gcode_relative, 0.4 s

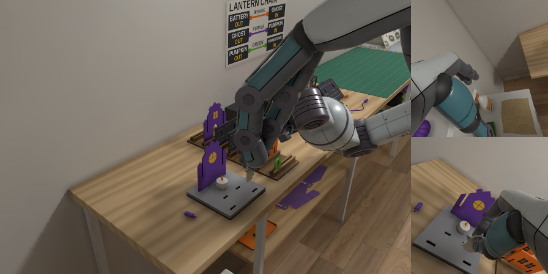R 705 -27 129, 13 -6 -99, 93 -34 15, 0, tips 21 46 153, 29 66 154, 6 67 154. L 504 545 524, 0 0 -100, -100 0 0, 119, tips 21 14 152, 30 -130 154, 6 -130 154. Base. Camera 528 810 667, 31 -83 -47, -94 -34 -2

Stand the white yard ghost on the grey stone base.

T1 G91 G1 X24.9 Y65.0 Z-16.4 A0.1 B0.9 C0.3 S0.0
